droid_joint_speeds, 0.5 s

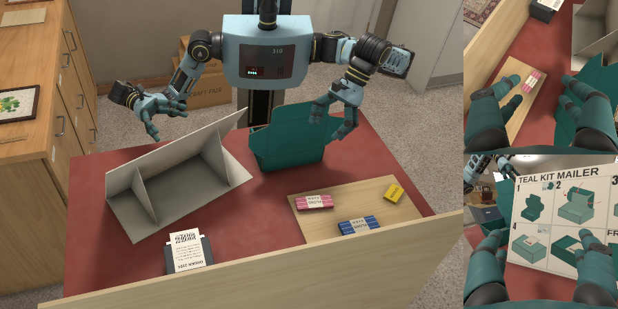R joints 2 24 43 119 -73 90 -132, 422 -311 140, 57 82 -7, 82 -57 -5, 112, tips 19 -66 131, 19 66 131, -19 66 131, -19 -66 131. L joints 109 39 -71 77 -78 89 -93, 572 139 264, 37 -41 -83, -74 -67 1, 61, tips 19 38 131, 19 -38 131, -19 -38 131, -19 38 131. Torso joints 560. Base. Camera 1354 -88 975, -69 -2 -72, -3 100 0

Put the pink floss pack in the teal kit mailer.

[0.00, 0.00, 0.00, 0.00, 0.00, 0.00, 0.00, 0.00, 0.000, 0.000, 0.000, 0.000, 0.000, 0.000, 0.000, 0.000, 0.000, 0.000, 0.000, 0.000, -0.45, -0.32, 0.02, -0.69, 0.15, -0.05, -1.33, 0.45, 0.000, 0.000, 0.000, 0.000, 0.000, 0.000, 0.000, 0.000, 0.000, 0.000, 0.000, 0.000, 0.000, 0.000, 0.000, 0.000]
